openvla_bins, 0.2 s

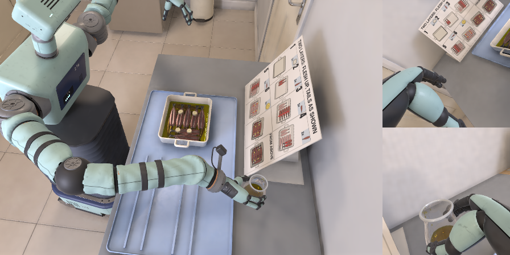R 182 174 783, 73 2 69, 47 71 -52, 53, tips 13 8 105, 17 72 105, 4 74 105. L -55 -408 1042, 0 59 81, -96 -21 16, 81, tips 13 10 103, 18 -89 104, 3 -90 105. Base. Camera 827, 0 -59 -81

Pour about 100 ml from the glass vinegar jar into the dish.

133 138 137 129 131 128 119 128 128 128 128 128 128 128 128 128 128 128 128 128 128 128 255 128 128 128 128 128 128 128 128 128 128 128 128
